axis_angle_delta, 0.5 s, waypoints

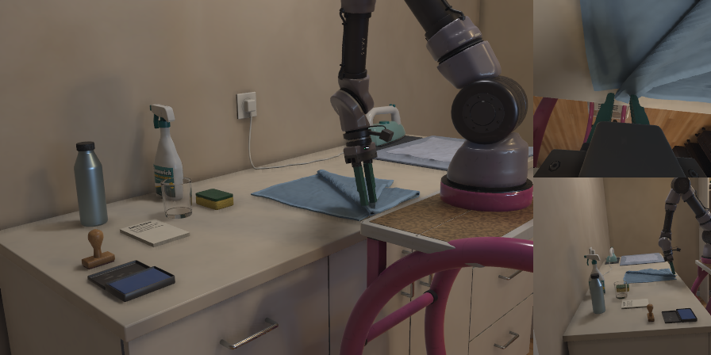R 519 -93 44, -21 0 -98, 2 -100 -1, 24. Camera -317 1015 456, 71 -66 -25, -68 -73 -4

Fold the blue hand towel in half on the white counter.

position: 0.0 0.0 0.0; rotation: -0.57 -0.82 -0.07 0.5; gripper: 4.5
